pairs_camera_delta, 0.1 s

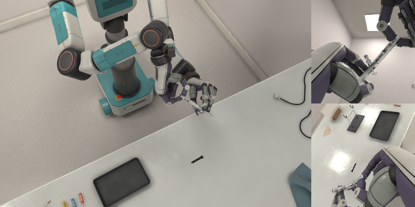R 91 -19 907, 79 49 37, -58 79 21, 0, tips 20 36 104, 19 56 104, 7 32 71, -8 28 66, -16 31 57. L 154 20 943, 1 94 -35, -56 30 78, 22, tips 15 -29 122, 23 -65 122, 6 -65 123, -8 -29 64, -17 -31 56. Camera 1928, -1 -46 -89

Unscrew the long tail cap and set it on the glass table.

R: position x=+0 y=+1 z=+0 rotation rx=-11.7 ry=-7.2 rz=-5.1 grip=+1 thumb thumb_x=+0 thumb_y=+17 thumb_z=-13 index index_x=+4 index_y=-17 index_z=-13 middle middle_x=+0 middle_y=+1 middle_z=-1 ring ring_x=+0 ring_y=+1 ring_z=-3 little little_x=+1 little_y=+0 little_z=+1 | L: position x=+0 y=-1 z=+0 rotation rx=+0.1 ry=+0.0 rz=+0.1 grip=-15 thumb thumb_x=+4 thumb_y=-24 thumb_z=-10 index index_x=-1 index_y=+9 index_z=-2 middle middle_x=-1 middle_y=+11 middle_z=-4 ring ring_x=+0 ring_y=+0 ring_z=-1 little little_x=+1 little_y=+0 little_z=+1
